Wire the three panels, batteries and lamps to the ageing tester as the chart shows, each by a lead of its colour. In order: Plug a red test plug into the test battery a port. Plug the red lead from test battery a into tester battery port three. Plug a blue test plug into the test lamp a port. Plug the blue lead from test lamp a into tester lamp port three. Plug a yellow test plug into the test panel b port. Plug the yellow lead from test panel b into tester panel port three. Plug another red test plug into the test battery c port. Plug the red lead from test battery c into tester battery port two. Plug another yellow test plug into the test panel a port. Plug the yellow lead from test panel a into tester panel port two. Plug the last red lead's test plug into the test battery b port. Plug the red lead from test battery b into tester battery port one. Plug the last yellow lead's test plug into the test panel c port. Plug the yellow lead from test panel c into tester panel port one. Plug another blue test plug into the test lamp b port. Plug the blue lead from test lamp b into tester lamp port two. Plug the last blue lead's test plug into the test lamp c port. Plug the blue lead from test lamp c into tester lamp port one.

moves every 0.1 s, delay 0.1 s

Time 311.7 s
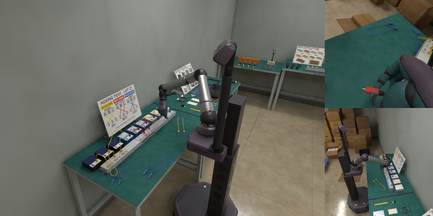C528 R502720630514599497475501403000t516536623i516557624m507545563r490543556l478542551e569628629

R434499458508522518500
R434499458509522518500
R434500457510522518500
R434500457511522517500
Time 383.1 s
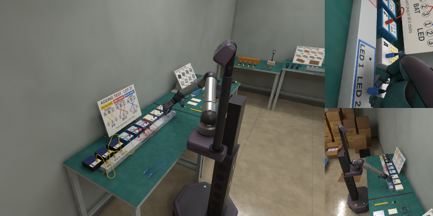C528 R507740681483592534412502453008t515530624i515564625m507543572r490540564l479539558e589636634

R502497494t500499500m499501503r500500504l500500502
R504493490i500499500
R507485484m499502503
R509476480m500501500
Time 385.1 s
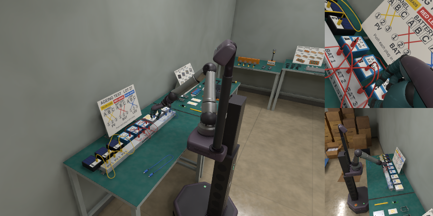C528 R481718623482598498402482497012t515528625i515566625m506544574r490540566l478539560e581613614

R483500425482514503500e503526529
R486500423483514503500e502538539
R489500422483514502500e496549546
R492500422484514502500e482553545
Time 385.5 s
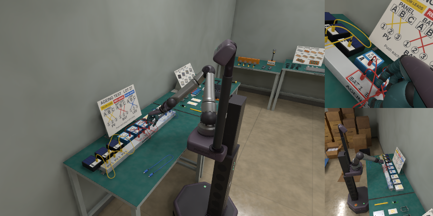C528 R475718595478595480404482520012t515528625i515566625m506544574r490540566l478539560e581620622

R495500422485514502500e465551539
R498500422486514502500e449546530
R500500421486515501500e431539518
R503501421487515501500e415531503
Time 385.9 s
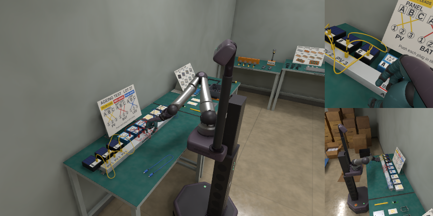C528 R474718568473590467408486538012t515528625i515566625m506544574r490540566l478539560e571636635

R505501420488515501500e401524487
R508503420489516501500e391521470
R510510422489516501500
R512520425490516501500
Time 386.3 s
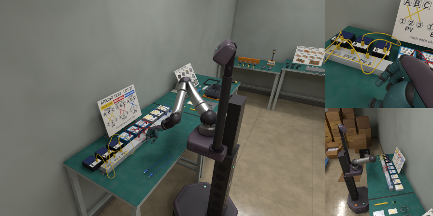C528 R476719545467586461415492552012t515528625i515566625m506544574r490540566l478539560e542646631

R511534436491516501500
R510545449493514501500e416548430
R508551467495510501500
R506551481497506501500
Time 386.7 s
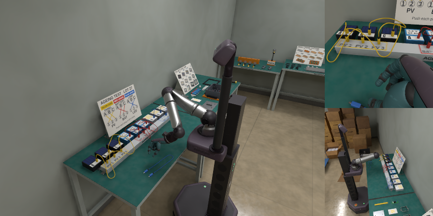C528 R480730522459581458427499569012t515528625i515566625m506544574r490540566l478539560e508657608

R504541493
R503529498
R502515500
hold
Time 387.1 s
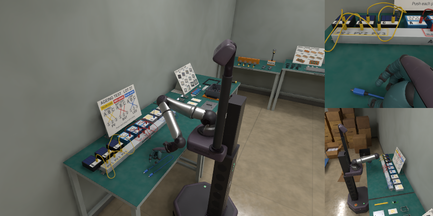C528 R481743519457580458430499571012t515528625i515566625m506544574r490540566l478539560e499668598

R501502500
R501500500
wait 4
R501499501
hold
hold
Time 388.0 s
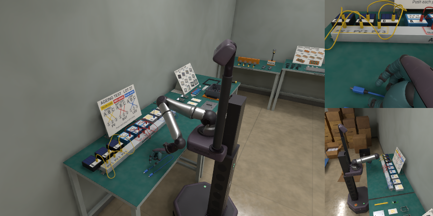C528 R481744519457580458430500571012t515528625i515566625m506544574r490540566l478539560e499670598

R494505498500499500500
R486511494500497500500
R480516491499496500500
R479517490499495500500e499510501
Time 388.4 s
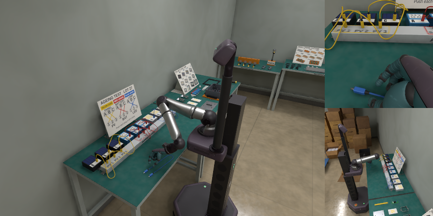C528 R480746518458580458429500570012t515528625i515566625m506544574r490540566l478539560e499670597

R483517491e497510498
R488516493e496511495
R494513495e496511493
R498511497t500505500i500496500
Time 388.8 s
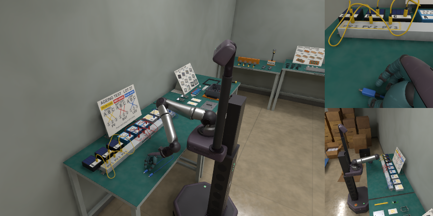C528 R473751515460580455426500567012t515528625i515566625m506544574r490540566l478539560e498673596

R499507498500500500500
R501505500t499505500i500496500
R501505500t498506500i500495500
R501505500t498506499
